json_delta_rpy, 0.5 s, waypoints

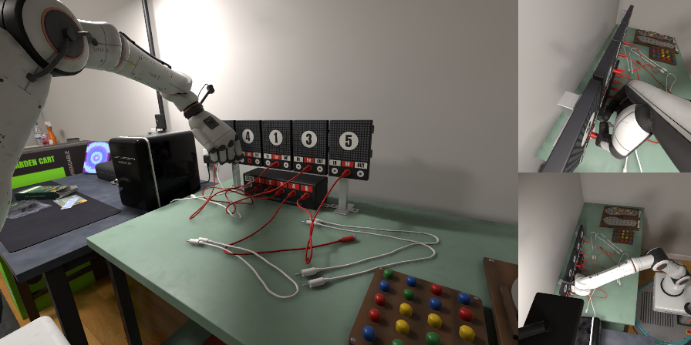R 738 204 898, 40 23 -89, -3 -97 -26, 0, tips 25 53 155, 26 79 157, 9 64 89, -15 61 79, -32 60 72. Base. Camera 125 -385 1097, 77 58 -28, 59 -81 -6

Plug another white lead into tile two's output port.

{"arm": {"position": {"x": 0.6, "y": -0.1, "z": 4.2}, "rotation": {"roll": 0.0, "pitch": 0.1, "yaw": -0.1}, "thumb": {"thumb_x": 1.6, "thumb_y": 9.5, "thumb_z": -4.5}, "index": {"index_x": 1.5, "index_y": -9.5, "index_z": -5.5}, "middle": {"middle_x": 0.0, "middle_y": 0.5, "middle_z": -0.6}, "ring": {"ring_x": 0.5, "ring_y": 0.3, "ring_z": 0.1}, "little": {"little_x": 1.0, "little_y": 0.0, "little_z": -1.0}}, "base": {"forward": 0.2, "left": 0.0, "turn_left": 0.0}}
